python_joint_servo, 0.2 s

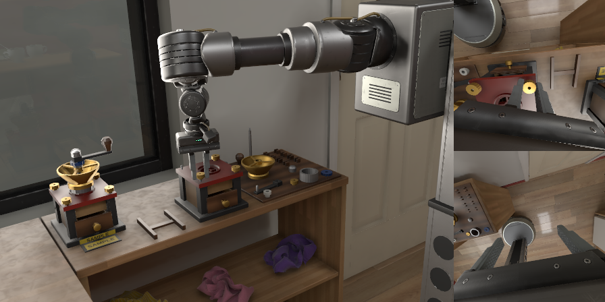R joints 130 40 -115 119 -78 27 166, 455 -282 368, 0 0 -100, 0 -100 0, 110. L joints 103 77 -121 114 -72 -5 108, 372 508 136, 0 0 -100, 31 95 0, 24. Torso joints 803. Base. Camera -781 1090 674, 81 -47 -35, -52 -85 -5
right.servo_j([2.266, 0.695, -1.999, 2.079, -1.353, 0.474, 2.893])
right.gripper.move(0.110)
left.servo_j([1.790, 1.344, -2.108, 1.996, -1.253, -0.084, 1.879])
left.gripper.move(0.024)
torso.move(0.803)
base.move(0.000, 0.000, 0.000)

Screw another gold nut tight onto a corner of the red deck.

left.servo_j([1.789, 1.345, -2.109, 1.995, -1.251, -0.084, 1.877])
left.gripper.move(0.000)
